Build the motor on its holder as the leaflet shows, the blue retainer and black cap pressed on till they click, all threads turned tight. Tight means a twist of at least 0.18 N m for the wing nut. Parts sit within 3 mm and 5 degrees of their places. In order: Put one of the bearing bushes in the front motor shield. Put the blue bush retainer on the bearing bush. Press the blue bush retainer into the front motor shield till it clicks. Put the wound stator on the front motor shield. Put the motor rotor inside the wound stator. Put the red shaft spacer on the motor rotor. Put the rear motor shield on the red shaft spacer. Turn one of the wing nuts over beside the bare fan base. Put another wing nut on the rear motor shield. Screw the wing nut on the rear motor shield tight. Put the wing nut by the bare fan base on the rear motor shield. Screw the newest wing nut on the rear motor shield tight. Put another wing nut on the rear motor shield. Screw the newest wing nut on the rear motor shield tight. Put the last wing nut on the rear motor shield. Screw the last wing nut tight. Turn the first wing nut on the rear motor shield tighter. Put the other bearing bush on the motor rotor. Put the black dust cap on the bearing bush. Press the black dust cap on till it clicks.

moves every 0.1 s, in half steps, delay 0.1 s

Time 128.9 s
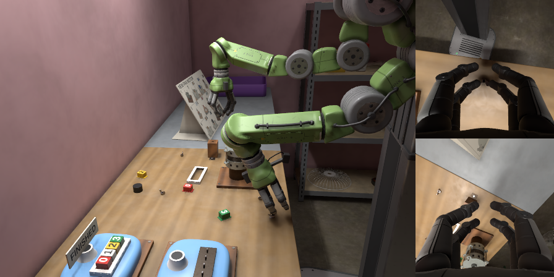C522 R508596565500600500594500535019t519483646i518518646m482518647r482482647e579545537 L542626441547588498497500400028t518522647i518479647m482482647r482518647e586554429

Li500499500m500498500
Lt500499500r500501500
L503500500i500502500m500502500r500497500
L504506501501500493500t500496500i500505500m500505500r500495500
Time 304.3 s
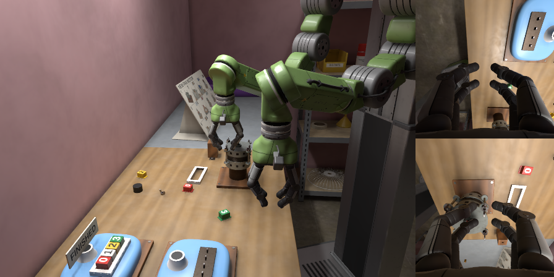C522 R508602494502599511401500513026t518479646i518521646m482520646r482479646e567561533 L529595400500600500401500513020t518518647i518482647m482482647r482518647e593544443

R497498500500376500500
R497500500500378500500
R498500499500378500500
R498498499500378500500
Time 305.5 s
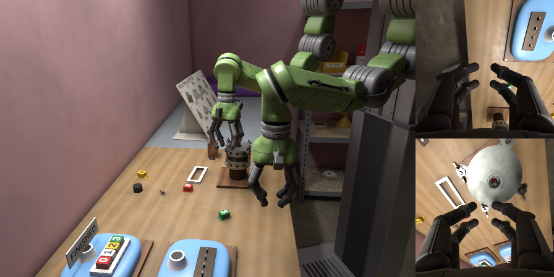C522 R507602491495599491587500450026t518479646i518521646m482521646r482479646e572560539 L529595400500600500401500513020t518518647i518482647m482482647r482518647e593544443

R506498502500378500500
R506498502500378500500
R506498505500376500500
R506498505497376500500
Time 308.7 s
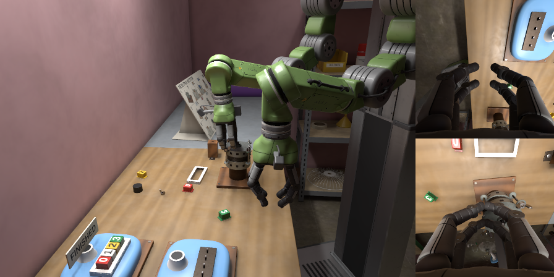C522 R510602492510599498530499595000t519494645i518505645m482504644r482496645e567550536 L529595400500600500401500513020t518518647i518482647m482482647r482518647e593544443

R497496497499608502500t500537470i500450445m500451448r500550447
R497496497499608502500t501533476i500453454m500454457r500546456
R496496499499608502500t501528481i500458463m500459466r500542465
R497496500500606500500t501523486i500463472m500465474r500536473
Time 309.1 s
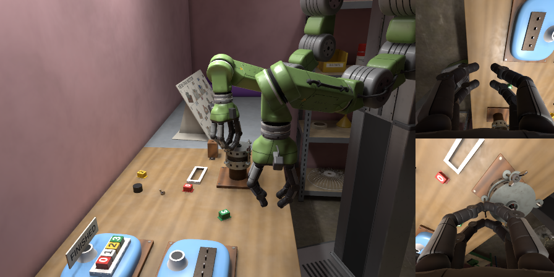C522 R509602490506599492583499555000t517494645i518505645m482504644r482496645e569556538 L529595400500600500401500513020t518518647i518482647m482482647r482518647e593544443

R499496502500574500500t501524486i500463471m500464474
R502496501500534500500t502529481i500458464m500459467r500541466
Rt502534476i500455457m500455459r500545458
Rt503537471i500452450m500452452r500548451
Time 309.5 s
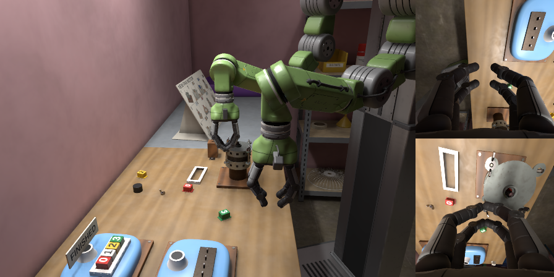C522 R508602490500600490600499497000t516492645i518504645m482505645r482496645e570559538 L529595400500600500401500513020t518518647i518482647m482482647r482518647e593544443

R504496501499502502500t503540466i500450443m500450445r500550444
R502496501499536502500t503540467i500451444
R499496502500578500500r500550445
R499496502500602500500i500451445m500450446
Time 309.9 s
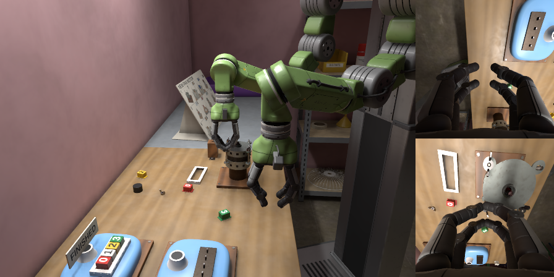C522 R508602490500599490600500494000t517493645i518504645m482504644r482496645e571559538 L529595400500600500401500513020t518518647i518482647m482482647r482518647e593544443

R497496503499608502500
R499496504499610502500
R499496504499608502500
R499496502500576500500
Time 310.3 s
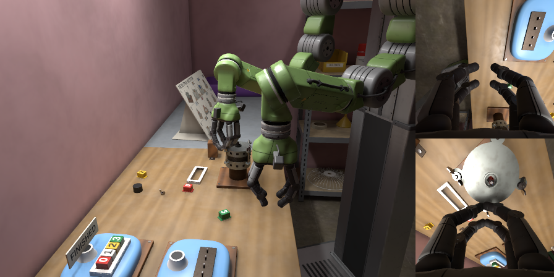C522 R506602491493599493564500424000t517492645i518504645m482504644r482496645e572562538 L529595401500600500401500513020t518518647i518482647m482482647r482518647e593544443

R500496500500536500500
hold
hold
Rt502535473i499454455m500454456r500547455
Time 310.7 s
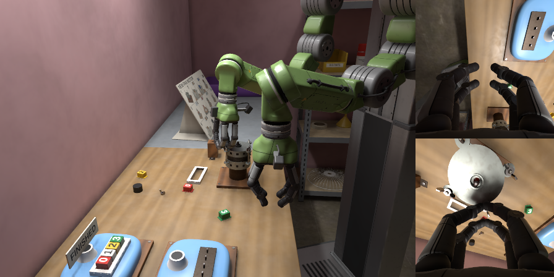C522 R506602492491600496536499407000t516492645i518504645m482504644r482496645e572562538 L529595401500600500401500513020t518518647i518482647m482482647r482518647e593544443

Rt501517491i499476485m500476486r500524485
Rt500499500i500500501m500499500r500501500
Rt501499500i500501500m500501500r500499500
Rt501499500i500502500m500501500r500499500
Rt501499499i500503500m500501499r500499499
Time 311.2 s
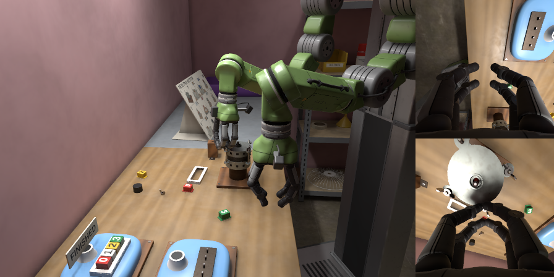C522 R506602492491600496535500406000t516489646i518504645m482507646r482494646e572562538 L529595401500600500401500513020t518518647i518482647m482482647r482518647e593544443

Rt501497499i500506500m500504499r500496499
Rt502489500i500517501m500511500r500488500
Rt502488500i500521502m500512501r500488501
Rt501493501r500490501
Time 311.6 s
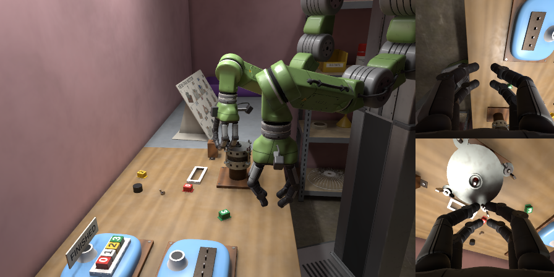C522 R506602491491599496535499406015t517482646i518513645m482513645r482487645e572562538 L529595401500600500401500513020t518518647i518482647m482482647r482518647e593544442

R502498501t501500501i500505501m500505501r500495501
R503482503
R502464504500496500500t500499500i500499500m500504500r500497500
R492464506500478500500m500503500r500497500
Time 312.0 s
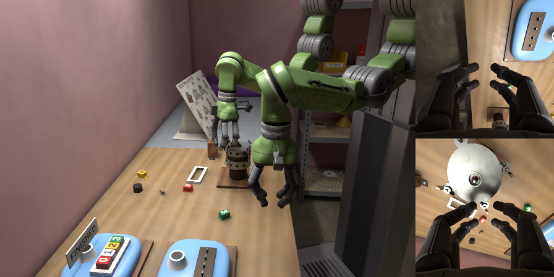C522 R506600491491599496535500406028t519479647i518523646m482520646r482480646e572562537 L529595400500600500401500513020t518518647i518482647m482482647r482518647e593544442

R480476512501458498500
R470490514501442498500
R467496515501434498500
R467498515503432497500
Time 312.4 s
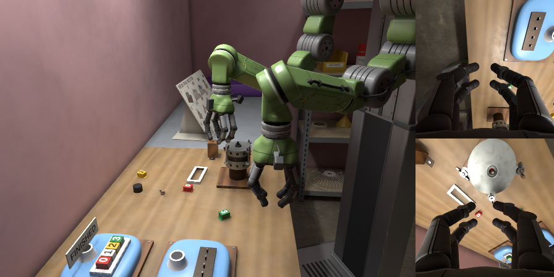C522 R501596493493600494563500422030t518477646i518523646m482523646r482477646e568558537 L529595400500600500401500513020t518518647i518482647m482482647r482518647e593544443

R467498515504430498500
R467496515503430500500
R469498516501430498500
R469498516503430500500
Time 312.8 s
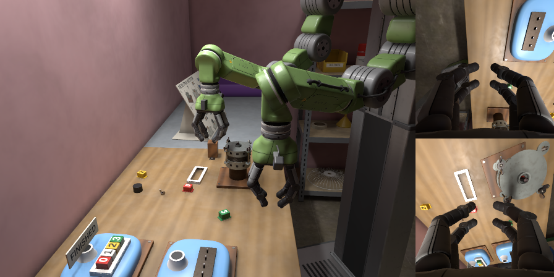C522 R494595496498600494593500462030t518477646i518523646m482523646r482477646e562554536 L529595400500600500401500513020t518518647i518482647m482482647r482518647e593544443

R467498515502430501500
R467498515502432501500
R467498515503432500500
R467498515504430501500
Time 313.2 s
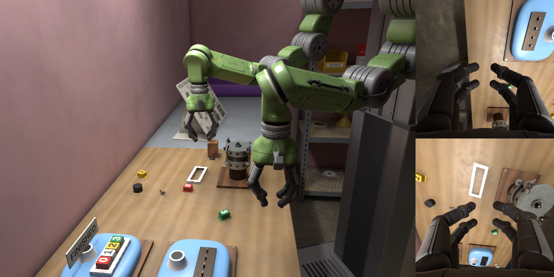C522 R487596498501600495599499512030t518477646i518523646m482523646r482477646e555549535 L529595400500600500401500513020t518518647i518482647m482482647r482518647e593544443

R467498515503430503500
R470498514502432504500
R470496514502432504500
R470496514502434504500
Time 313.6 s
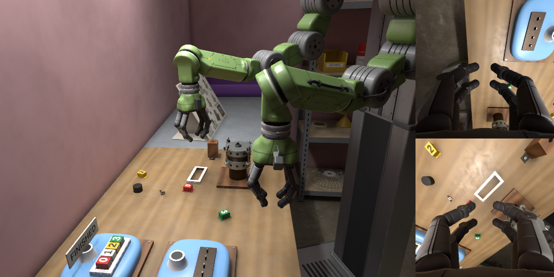C522 R481596501502600498585499553030t518477646i518523646m482523646r482477646e549543534 L529595400500600500401500513020t518518647i518482647m482482647r482518647e593544443

R473498514502440501500
R480498512502454501500
R485498509500466503500
R493498505500482503500
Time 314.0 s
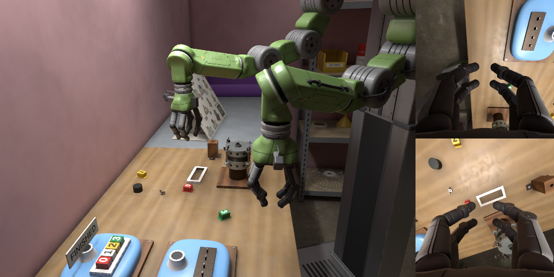C522 R475595503501600501553499585030t518477646i518523646m482523646r482477646e545539534 L529595400500600500401500513020t518518647i518482647m482482647r482518647e594544443

hold
hold
hold
hold
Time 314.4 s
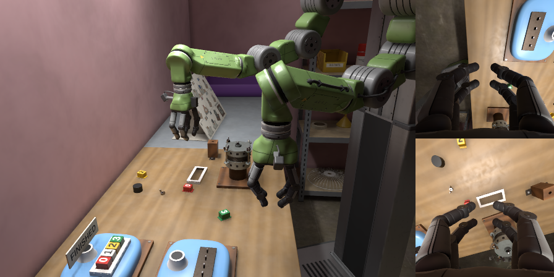C522 R474595504500600501549499587030t518477646i518523646m482523646r482477646e545539534 L529595400500600500401500513020t518518647i518482647m482482647r482518647e594544443

R503498503
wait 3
B500502495
B501506486
B502511474
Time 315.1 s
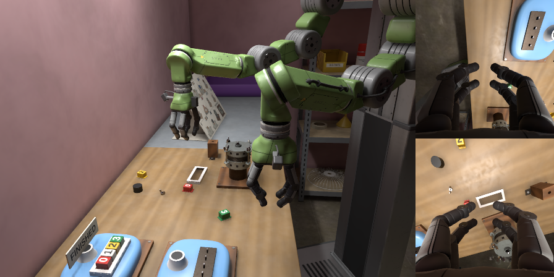C522 R474595505500600501550499587030t518477646i518523646m482523646r482477646e545539534 L528595401500600500401500514020t518518647i518482647m482482647r482518647e593544443

B503516462
B503521451
B504525441
B505528434
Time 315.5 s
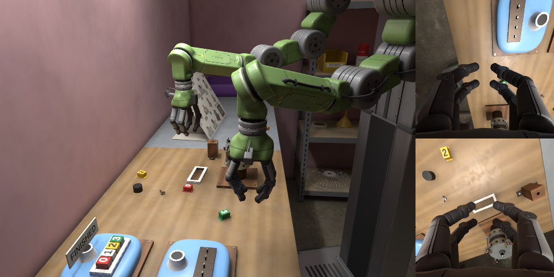C522 R474595516500600501560499580030t518477646i518523646m482523646r482477646e548539537 L516595407500600500403500526020t518518647i518482647m482482647r482518647e586544440

B507531427
B507532423
B507533420
B507534419
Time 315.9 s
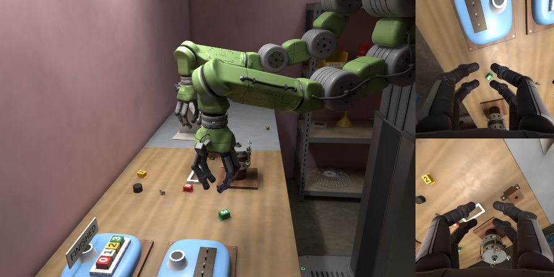C522 R478595536500600501575499566030t518477646i518523646m482523646r482477646e554539540 L496595420500600500411500546020t518518647i518482647m482482647r482518647e572544438

B507534420
B507532423
B506530428
B505528434
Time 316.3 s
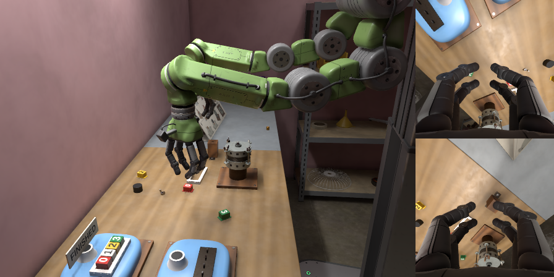C522 R487595556500600501588499547030t518477646i518523646m482523646r482477646e562539543 L477595439500600500424500565020t518518647i518482647m482482647r482518647e556544440

B504524442
B504520452
B503515463
B502511475
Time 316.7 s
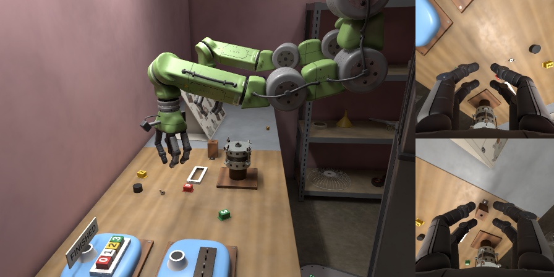C522 R495595569501600500595499532030t518477646i518523646m482523646r482477646e568539544 L467595455500600500435500576020t518518647i518482647m482482647r482518647e544544443

B501505487
hold
hold
hold
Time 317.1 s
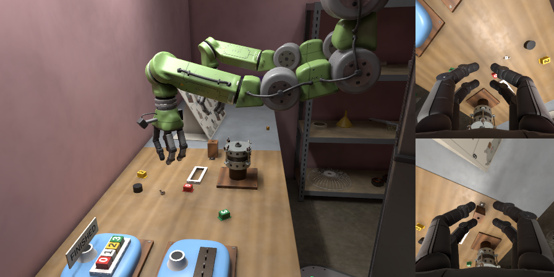C522 R497595571501600500596499529030t518477646i518523646m482523646r482477646e570539544 L466595459500600500438500578020t518518647i518482647m482482647r482518647e541544445

hold
hold
R504500501 L500500500500498500500
R517504511502506501500 L499506504500488500500
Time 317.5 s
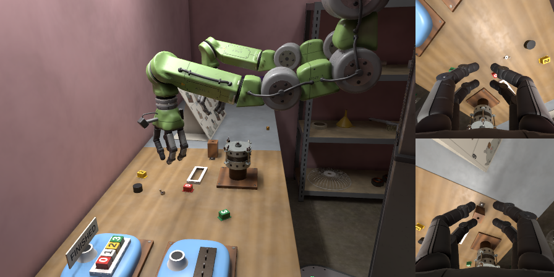C522 R498595571501600500596499529030t518477646i518523646m482523646r482477646e570539544 L466595459500600500438500578020t518518647i518482647m482482647r482518647e541544445

R533510522503512503500 L495514512501474498500
R556518538506518502500 L490522518501454498500
R570522550509524502500 L488530524503440497500
R582528557512528502500 L486536527504432498500
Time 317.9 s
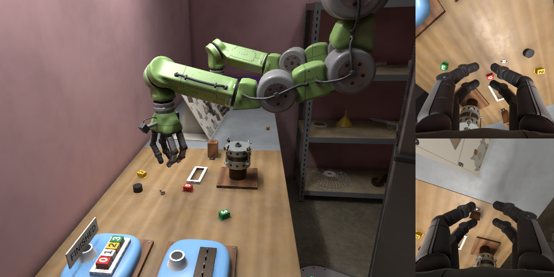C522 R505598577499600504598500519030t518477646i518523646m482523646r482477646e575543545 L464599461501600501421500561020t518518647i518482647m482482647r482518647e539546445

R586530560513530500500 L483538527503430500500
R586530560511532499500 L482540529504428501500
R584528561511532499500 L482540529504428501500
R586530563511530499500 L483538527504428501500
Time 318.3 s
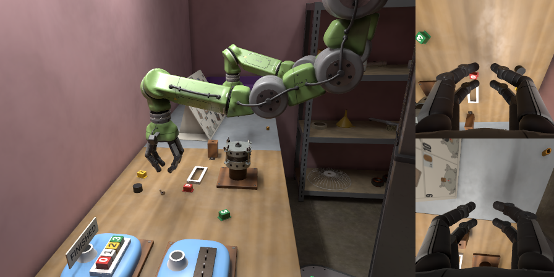C522 R523604590500599512600500497030t518477646i518523646m482523646r482477646e588551545 L460608467501600504401501515020t518518647i518482647m482482647r482518647e535550447

R586530563511530499500 L484538529506428502500
R586530563511530496500 L484540529506426502500
R584530561511530496500 L483538527505428504500
R584530561512532495500 L484536526505432504500
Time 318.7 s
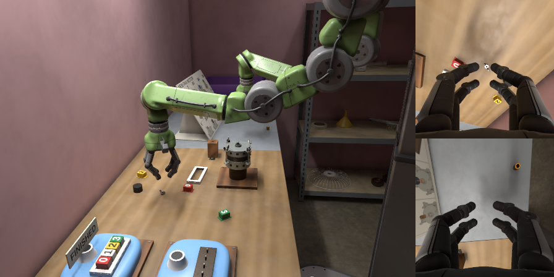C522 R540610604505598519597500475030t518477646i518523646m482523646r482477646e597556545 L456616473498600507407501463020t518518647i518482647m482482647r482518647e532554449

R584530561512532495500 L487534523505436504500
R584528561512530495500 L490526518503450503500
R583528560509530495500 L494516513502466501500
R578526556509528495500 L498506506502482501500
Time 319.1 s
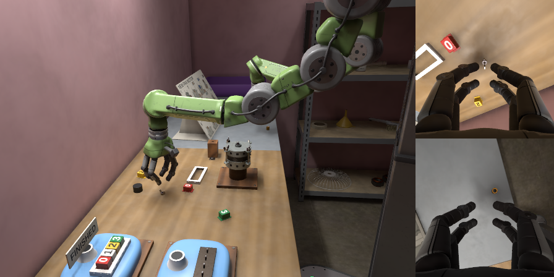C522 R558617617513596524589500454030t518477646i518523646m482523646r482477646e603559546 L453623478493600507429500430020t518518647i518482647m482482647r482518647e531555451

R570524550509526495500
R555518537508520494500
R538510526505514497500
R518504512
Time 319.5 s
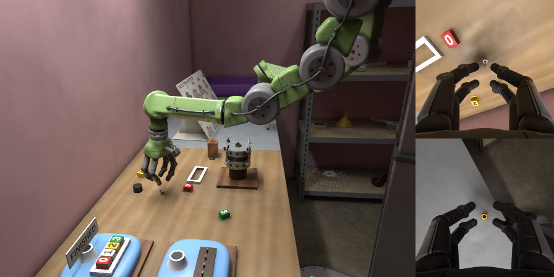C522 R570621626520594526580500441030t518477646i518523646m482523646r482477646e606561549 L452624479492599507433500426020t518518647i518482647m482482647r482518647e531556452

R506500502 L501500498
R501500498501500498500
hold
hold
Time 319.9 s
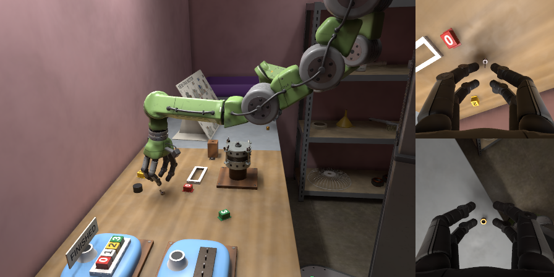C522 R572622628521594527579500438030t518477646i518523646m482523646r482477646e606561550 L452624479492599507433500426020t518518647i518482647m482482647r482518647e531556452

hold
hold
L503498497
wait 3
Re499512502 L501522498e496516502
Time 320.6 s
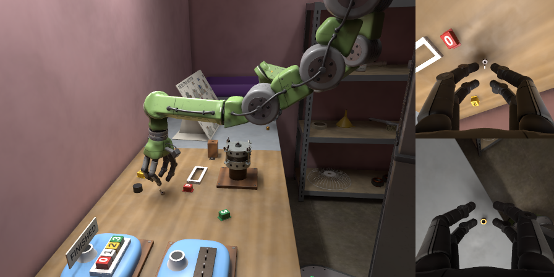C522 R572622628521594527579500438030t518477646i518523646m482523646r482477646e606561550 L452624478492599507432500426020t518518647i518482647m482482647r482518647e531556452

L501544498
R501498498 L501552498
L498542499499500502500
L501528498
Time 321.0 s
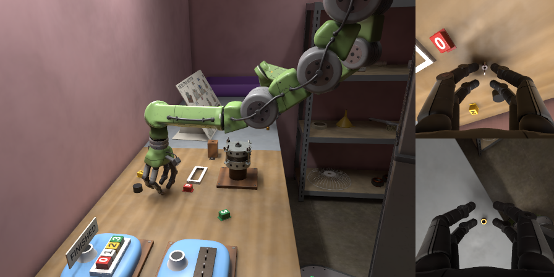C522 R572622628521594527579500438030t518477646i518523646m482523646r482477646e606562550 L452632478493599507433500426020t518518647i518482647m482482647r482518647e530558452

hold
hold
hold
Lt500494500i500505500m500506500r500495500
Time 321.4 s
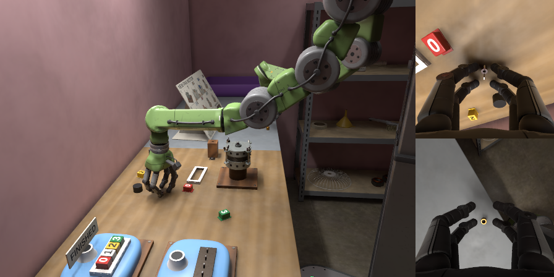C522 R572622628521594527579500438030t518477646i518523646m482523646r482477646e606562550 L452635478492599507432500426020t518518647i518482647m482482647r482518647e530558452

L501500498
Lt500494500i500505500m500506500r500495500
Lt500494500i500505500m500506500r500495500
Lt500494500i500505500m500506500r500495500
